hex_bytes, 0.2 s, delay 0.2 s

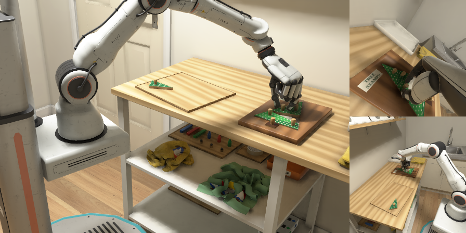R 414 592 1315, 1 100 -1, 81 -1 -59, 10, tips 21 44 177, 22 89 178, 10 62 94, -15 59 84, -31 58 75. Camera 639, 1 44 90, 100 -1 0

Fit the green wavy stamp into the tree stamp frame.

8008007AA800800800EDA8008008008008008008047FA82280080582C80D80280E
